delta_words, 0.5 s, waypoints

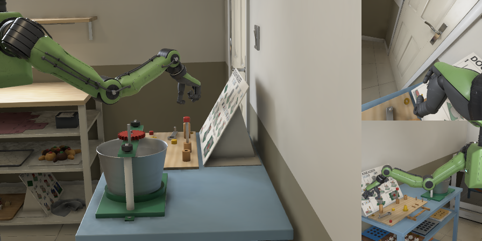R 18 442 2052, -1 100 -1, 77 1 63, 22, tips 17 21 106, 17 73 107, 6 44 74, -10 41 65. Base. Camera 571, -1 24 97, 100 3 0

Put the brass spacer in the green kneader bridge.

R right 4 down 87 near 3 cw 1 close 5t500503499i501492499m500500499r500500499 B500500500
